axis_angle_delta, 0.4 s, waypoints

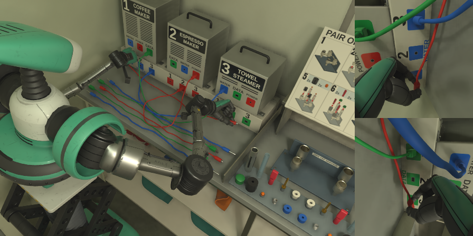R 613 -348 55, 24 -72 -65, 95 32 0, 3, tips 15 34 124, 16 59 126, 6 44 64, -10 41 58, -21 41 52. L 629 285 56, 21 74 -64, -96 28 0, 3, tips 15 -34 124, 16 -60 125, 7 -44 63, -9 -41 57, -21 -40 52. Base. Camera -272 -699 983, 58 41 -71, 61 -79 4

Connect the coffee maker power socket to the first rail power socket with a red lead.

right position: -0.3 0.1 0.1; rotation: -0.27 0.95 -0.13 0.3; gripper: 0.0; thumb: 0.1 0.9 -0.3; index: 0.1 -0.8 -0.2; middle: 0.0 0.1 -0.2; ring: -0.1 0.2 -0.2; little: 0.0 0.1 -0.1
left position: -0.3 0.0 0.1; rotation: 0.57 0.82 0.03 0.4; gripper: 0.0; thumb: 0.1 -0.9 -0.2; index: 0.1 0.7 -0.2; middle: 0.0 0.0 -0.1; ring: -0.1 -0.1 -0.1; little: 0.0 -0.1 -0.1
base: 0.0 0.0 0.0
